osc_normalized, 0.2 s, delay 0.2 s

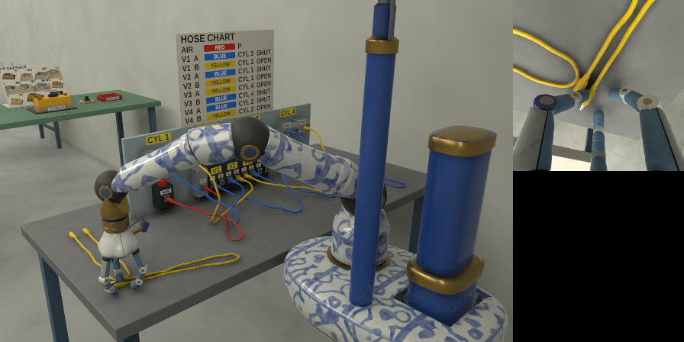R 383 492 20, 1 0 -100, -98 18 -1, 34, tips 0 -24 145, 23 13 146, -22 13 147. Base. Camera -561 889 647, 71 -62 -33, -66 -75 0

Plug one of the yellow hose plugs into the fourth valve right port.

[0.035, -0.003, 0.019, 0.003, -0.003, 0.000, 0.45, 0.000, 0.000, 0.000, 0.000, 0.000, 0.000, 0.000, 0.000, 0.000, 0.000, 0.000, 0.000]
